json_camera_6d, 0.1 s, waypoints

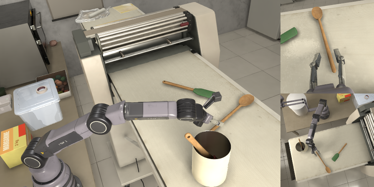R 273 98 869, 66 24 71, 58 44 -69, 36. Camera 678, -12 -79 -60
{"arm": {"position": [0.273, 0.098, 0.869], "rotation": [0.476, -0.867, -0.148, 0.579, 0.435, -0.689], "gripper": 0.036}}

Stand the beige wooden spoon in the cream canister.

{"arm": {"position": [0.291, 0.111, 0.892], "rotation": [0.475, -0.867, -0.148, 0.579, 0.435, -0.689], "gripper": 0.036}}
